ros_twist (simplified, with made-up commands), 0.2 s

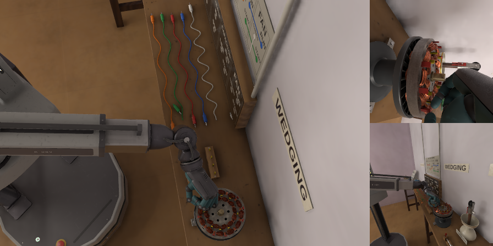R 617 270 141, 20 -72 -66, 98 21 7, 0, tips 17 36 104, 19 60 104, 6 35 84, -8 31 76, -18 31 67. Base. Camera 694 116 1342, -22 27 -94, 77 64 0

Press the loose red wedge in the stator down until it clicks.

twist: {linear: {x: 0.007, y: 0.004, z: 0.028}, angular: {x: 0.07, y: 0.06, z: 0.00}}
gripper: {position: 0.000}
thumb: {thumb_x: 0.000, thumb_y: 0.000, thumb_z: 0.000}
index: {index_x: 0.000, index_y: 0.000, index_z: 0.000}
middle: {middle_x: 0.000, middle_y: 0.003, middle_z: 0.010}
ring: {ring_x: -0.005, ring_y: 0.000, ring_z: 0.006}
little: {little_x: -0.001, little_y: 0.002, little_z: 0.006}
cmd_vel: {linear: {x: 0.000, y: 0.000}, angular: {z: 0.00}}
